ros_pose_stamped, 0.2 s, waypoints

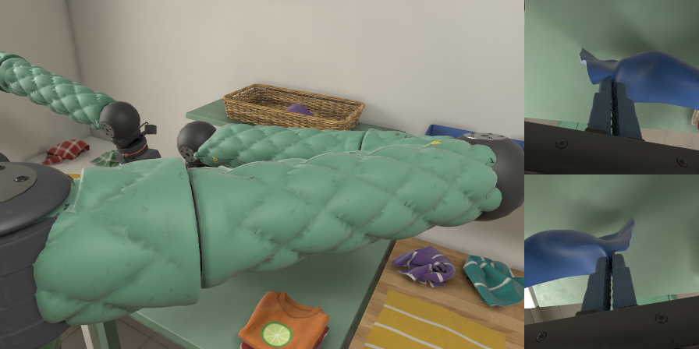R 594 -53 1049, 26 13 -96, 1 -99 -13, 5. L 594 120 1048, 26 -13 -96, -2 -99 13, 4. Base. Camera -31 -546 1558, 77 43 -46, 50 -87 3
right_pose: {position: {x: 0.5936, y: -0.0532, z: 1.0489}, orientation: {x: -0.989, y: 0.004, z: -0.133, w: 0.067}}
right_gripper: {position: 0.0047}
left_pose: {position: {x: 0.5945, y: 0.1199, z: 1.0483}, orientation: {x: 0.989, y: -0.003, z: 0.130, w: 0.067}}
left_gripper: {position: 0.0037}
base: {forward: 0.0000, left: 0.0000, turn_left: 0.000}

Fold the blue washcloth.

right_pose: {position: {x: 0.5714, y: -0.0529, z: 1.0426}, orientation: {x: -0.990, y: 0.005, z: -0.126, w: 0.066}}
right_gripper: {position: 0.0067}
left_pose: {position: {x: 0.5722, y: 0.1194, z: 1.0424}, orientation: {x: 0.990, y: -0.003, z: 0.123, w: 0.069}}
left_gripper: {position: 0.0058}
